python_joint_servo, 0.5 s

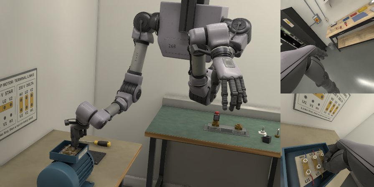R joints 6 5 78 -24 -108 128, 354 -400 215, 0 0 -100, -67 -74 -1, 1, tips 15 38 124, 21 55 126, 5 54 125, -12 43 56, -28 40 51. L joints 42 -13 102 -36 -110 20, 564 263 599, 0 0 -100, -80 -61 0, 96, tips 15 12 123, 26 -105 124, 5 -106 125, -16 -106 122, -40 -102 103. Torso joints 719. Base. Camera 1638 436 883, -89 -37 -26, -40 91 7
right.servo_j([0.106, 0.081, 1.359, -0.411, -1.883, 2.240])
right.gripper.move(0.001)
right.move_thumb(0.015, 0.038, 0.124)
right.move_index(0.021, 0.055, 0.126)
right.move_middle(0.005, 0.054, 0.125)
right.move_ring(-0.012, 0.043, 0.056)
right.move_little(-0.028, 0.040, 0.051)
left.servo_j([0.727, -0.224, 1.780, -0.634, -1.914, 0.352])
left.gripper.move(0.096)
left.move_thumb(0.015, 0.012, 0.123)
left.move_index(0.026, -0.105, 0.124)
left.move_middle(0.005, -0.106, 0.125)
left.move_ring(-0.016, -0.106, 0.122)
left.move_little(-0.040, -0.102, 0.103)
torso.move(0.719)
base.move(0.000, 0.000, 0.000)

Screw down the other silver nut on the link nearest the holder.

right.servo_j([0.153, 0.102, 1.307, -0.318, -1.961, 2.410])
right.gripper.move(0.008)
right.move_thumb(0.016, 0.034, 0.124)
right.move_index(0.021, 0.060, 0.126)
right.move_middle(0.005, 0.059, 0.125)
left.servo_j([0.728, -0.224, 1.780, -0.634, -1.915, 0.352])
